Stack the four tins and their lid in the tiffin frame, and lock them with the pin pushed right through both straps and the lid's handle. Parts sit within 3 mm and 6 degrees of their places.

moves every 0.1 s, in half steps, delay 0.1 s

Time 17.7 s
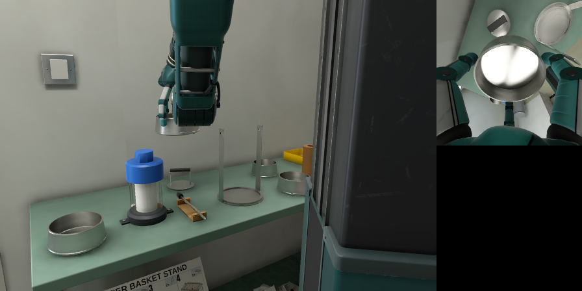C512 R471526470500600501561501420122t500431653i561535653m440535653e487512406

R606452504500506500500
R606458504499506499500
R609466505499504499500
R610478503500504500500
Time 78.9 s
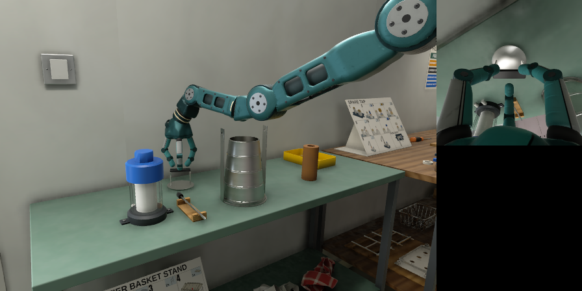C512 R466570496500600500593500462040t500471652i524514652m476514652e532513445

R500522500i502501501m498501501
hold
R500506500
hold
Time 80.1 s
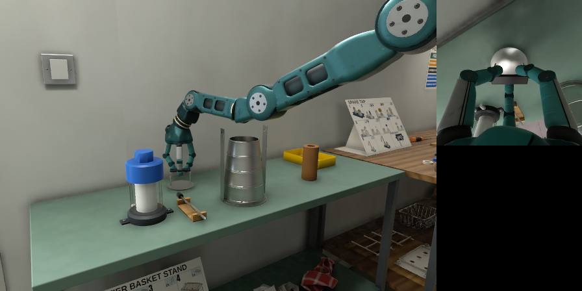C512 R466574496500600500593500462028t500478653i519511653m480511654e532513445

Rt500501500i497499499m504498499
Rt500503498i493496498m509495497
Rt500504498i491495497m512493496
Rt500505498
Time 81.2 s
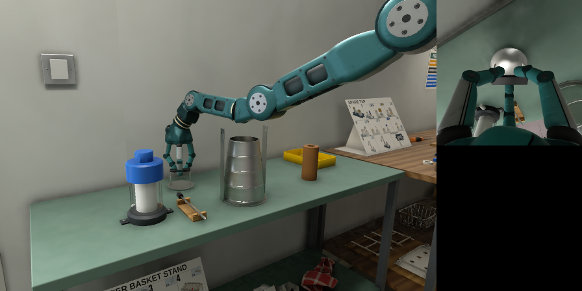C512 R466574496500600500593500462023t500481652i516509652m480511653e532513445

R500476500e501476499
R500462500e501464499
R500450500e501462499
R500452500e501462499
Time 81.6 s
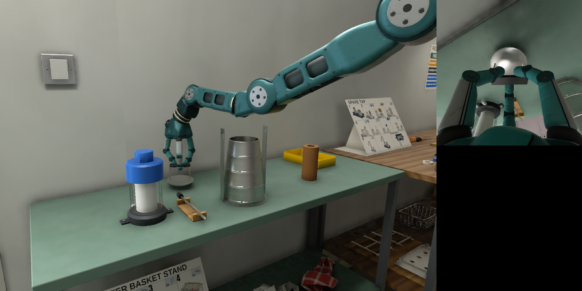C512 R466568496500600500593500462023t500481652i516509652m480512653e532509445

R500456500e501462499
R500460500e501462499
R500464500e501462499
R500462500e501462499
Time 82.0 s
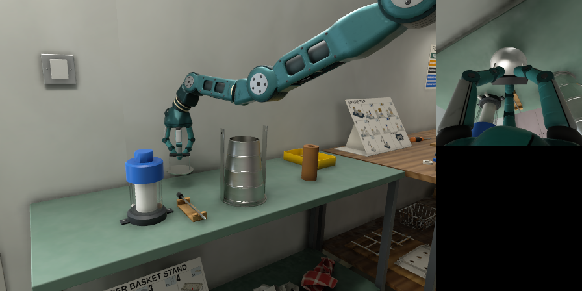C512 R466558496500600500593500462023t500481652i516509652m480512653e532500445

R501460499e501462499
R500460500e501460499
R500464500e500460500
R500464500e500462500
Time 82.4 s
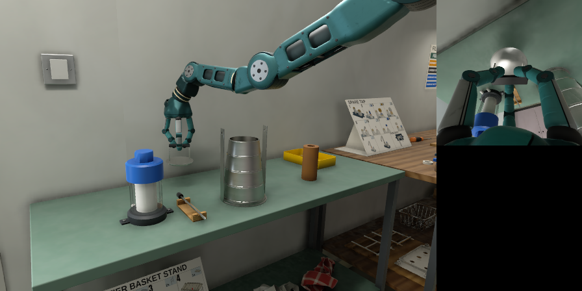C512 R466552496500600500593500462023t500481652i516509652m480512653e532494445

R500460500e501464499
R500462500e501464499
R500462500e501464499
R500464500e501464499
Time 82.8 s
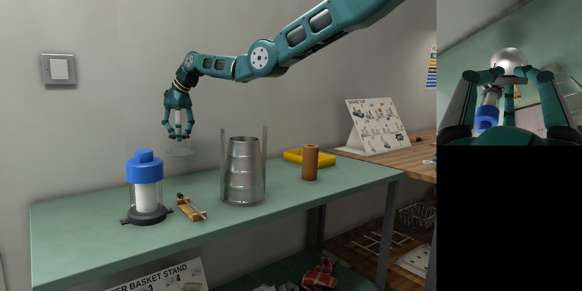C512 R466543496500600500593500462023t500481652i516509652m480512653e532484445

R500464500e501464499
R500466500e501464499
R500466500e501464499
R500474500e501464499
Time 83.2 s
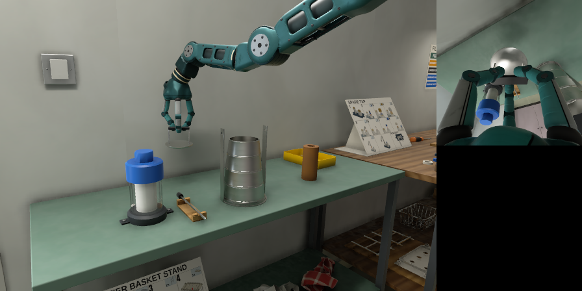C512 R466537496500600500593500462023t500481652i516509652m480512653e532479445

R500486500e501474499
Re501486499
hold
hold
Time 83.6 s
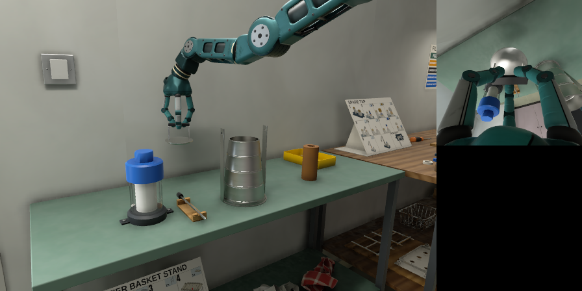C512 R466534496500600500593500462023t500481652i516509652m480512653e532473446

hold
R504478499500496500500
R510458496499490501500
R526434493499480501500
R546422486500472500500
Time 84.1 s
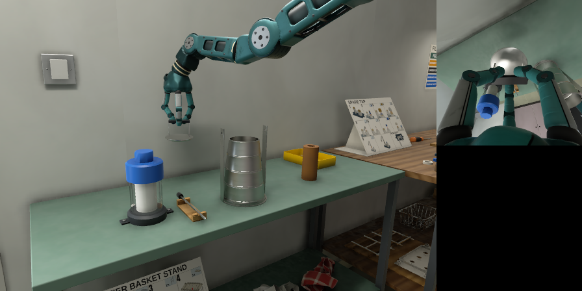C512 R467530496500600500594500465023t500481652i516509652m480512653e533475445

R568420477500474500500
R584434468499480499500
R594450461499486499500
R599462457499490499500
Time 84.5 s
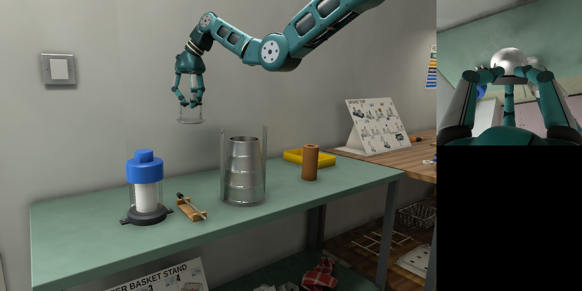C512 R479516491499600501598501481023t500481652i516509652m480512653e540484445

R602478455499494499500
R602492452497496497500
R601510447497496497500
R596526449
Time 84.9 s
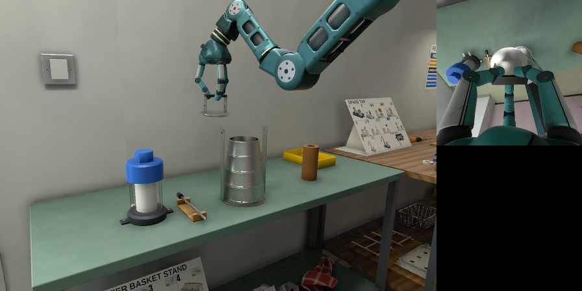C512 R499510482498600501599502487023t500481652i516509652m480512653e551496441

R582546454
R564558464
R538558477
R516546491499498499500
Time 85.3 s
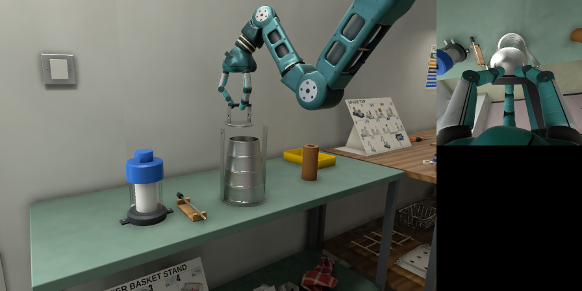C512 R516518473499600501599501488023t500481652i516509652m480512653e563507432

R503526497
R500510500
hold
hold
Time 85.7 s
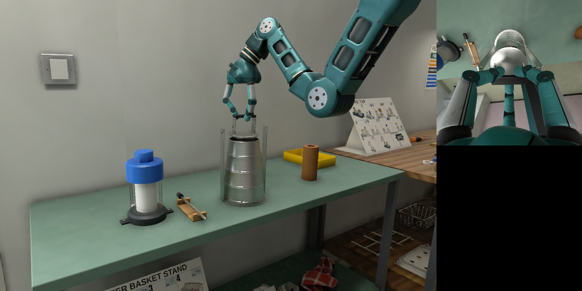C512 R518525471500600500599500489023t500481652i516509652m480512653e566510428

hold
R500504503496502496500
R498510504493502493500
R498516504
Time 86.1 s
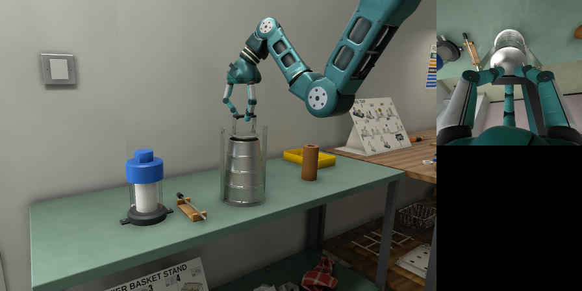C512 R519525471501600499599499488023t500481652i516509652m480512653e566509428

R499516501
R501512499
R501506499i494497497
Rt500499499i498499498m506497497
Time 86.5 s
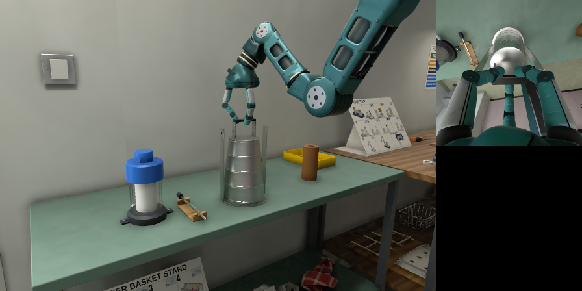C512 R518528472503600497599497488023t500482652i516509652m480512653e565509428

Rt500492501i506503500m498501499
Rt500488501i511506501m494504499
Rt500489501i511506501m493504499
hold
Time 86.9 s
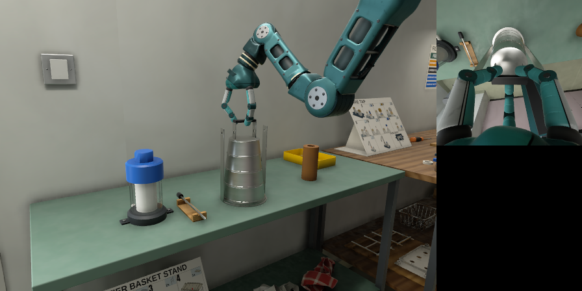C512 R518528472503600497599497488033t500474652i520512652m478513653e566509428

Rt500498500i503502500
hold
hold
hold
R500484500
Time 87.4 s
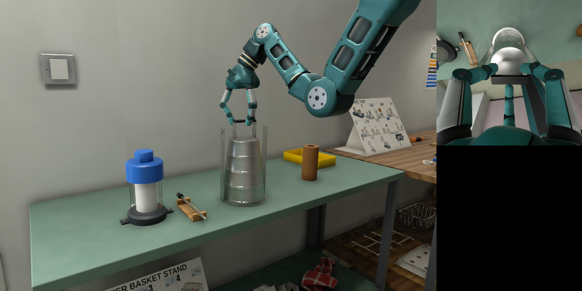C512 R518528472503600497599497488047t500468653i527516653m473516652e566509428

R497464500499498501500t500503500i497499500m502499500
R493448501498492504500t500505500i496497500m504498500
R484448501497486505500t500505500
R469456498497476508500i497498500m504498500
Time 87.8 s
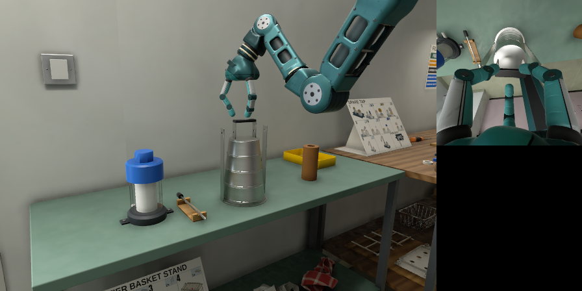C512 R517521472501600497600499492041t500472653i525514653m475515652e564507431

R453468496498468510500t500503499i496498499m503498499
R442484493498464510500t500501500i499499500m501499500
R435498491498464510500
R431510489498464510500
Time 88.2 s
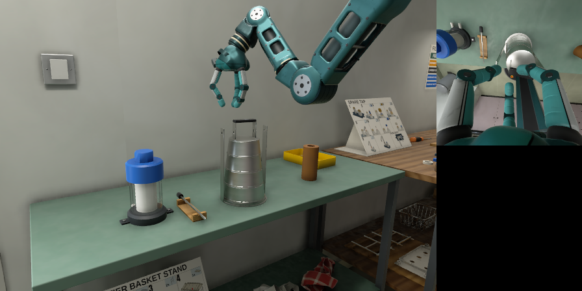C512 R506516471495600494598506517035t500475652i522513652m477513652e557502437

R430516488500466508500
R429522486500466508500
R429526486501464510500
R431534486502464511500
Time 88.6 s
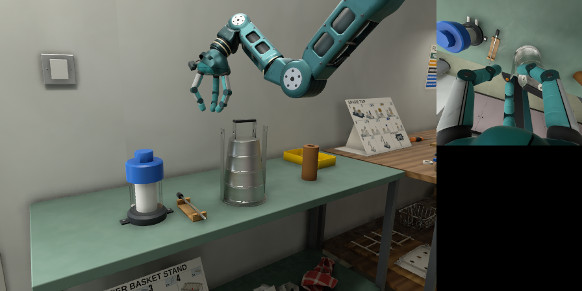C512 R493519468492599492592511538035t500475652i522513652m477513652e552499437

R434538486504464510500
R440544487504466510500
R445548487502466511500
R454556488502464511500
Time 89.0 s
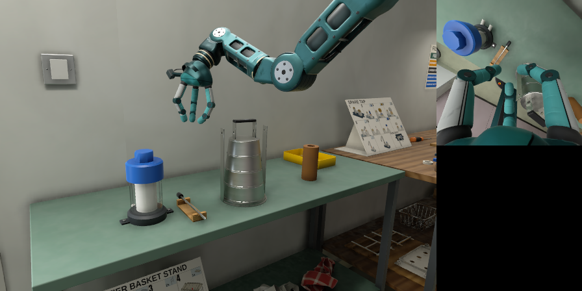C512 R480527466487599492579515560035t500475652i522513652m477513652e546495438

R460562488502464511500
R469568490504468510500
R478568490504470510500
R486558494502478509500
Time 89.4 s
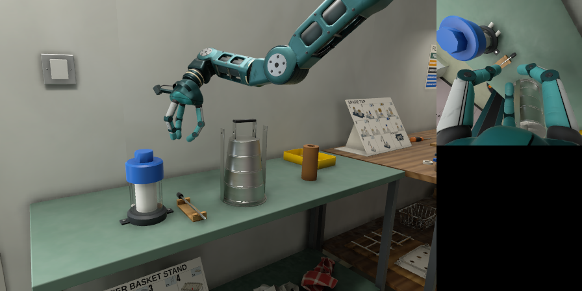C512 R472541463483598490561519577035t500475652i522513652m477513652e542491439

R493542495503486506500
R499522499
R500508500501498501500
hold
